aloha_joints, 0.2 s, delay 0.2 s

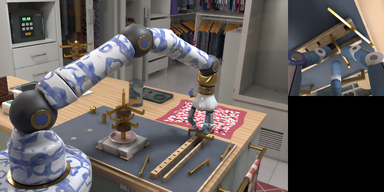R joints 20 57 -3 58 4 64 38, 631 -220 69, 1 0 -100, 49 -87 0, 20, tips 0 -18 147, 15 9 147, -16 9 146. Torso joints 592. Base. Camera -376 -604 572, 79 51 -34, 55 -83 3
[0.342, 0.993, -0.058, 1.021, 0.062, 1.121, 0.660, 0.14, 0.000, -0.018, 0.147, 0.015, 0.009, 0.147, -0.016, 0.009, 0.146, 0.592, 0.000, 0.000, 0.000]

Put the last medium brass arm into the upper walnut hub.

[0.334, 1.027, -0.061, 1.020, 0.057, 1.091, 0.659, 0.14, 0.000, -0.018, 0.147, 0.014, 0.009, 0.146, -0.016, 0.009, 0.146, 0.592, 0.000, 0.000, 0.000]
